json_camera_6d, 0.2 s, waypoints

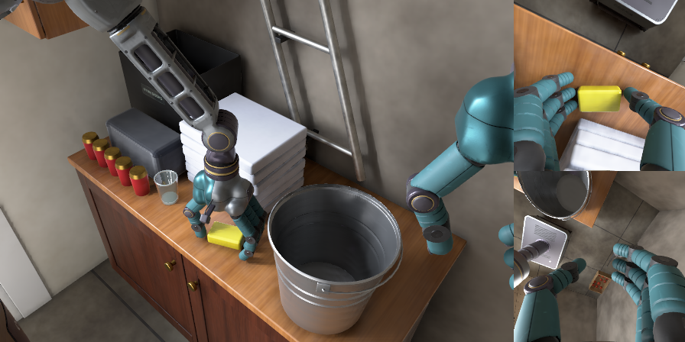R 272 89 512, 1 76 65, 97 16 -20, 60, tips 0 -45 232, 37 42 234, 0 43 235, -37 43 234. L -89 180 1165, -2 78 63, -95 -21 23, 111, tips 0 71 232, 37 -68 235, 0 -68 235, -37 -68 235. Camera 934, 0 -76 -66
{"right": {"position": [0.272, 0.089, 0.512], "rotation": [0.254, -0.633, 0.731, 0.967, 0.160, -0.198], "gripper": 0.060, "thumb": [0.000, -0.045, 0.232], "index": [0.037, 0.042, 0.234], "middle": [0.000, 0.043, 0.235], "ring": [-0.037, 0.043, 0.234]}, "left": {"position": [-0.089, 0.180, 1.165], "rotation": [-0.310, 0.594, -0.742, -0.950, -0.210, 0.230], "gripper": 0.111, "thumb": [0.000, 0.071, 0.232], "index": [0.037, -0.068, 0.235], "middle": [0.000, -0.068, 0.235], "ring": [-0.037, -0.068, 0.235]}}

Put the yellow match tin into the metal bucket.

{"right": {"position": [0.272, 0.089, 0.512], "rotation": [0.254, -0.633, 0.731, 0.967, 0.160, -0.198], "gripper": 0.060, "thumb": [0.000, -0.045, 0.232], "index": [0.037, 0.042, 0.234], "middle": [0.000, 0.043, 0.234], "ring": [-0.037, 0.043, 0.234]}, "left": {"position": [-0.089, 0.180, 1.165], "rotation": [-0.310, 0.595, -0.741, -0.950, -0.209, 0.230], "gripper": 0.110, "thumb": [0.000, 0.070, 0.232], "index": [0.037, -0.067, 0.235], "middle": [0.000, -0.067, 0.235], "ring": [-0.037, -0.067, 0.235]}}
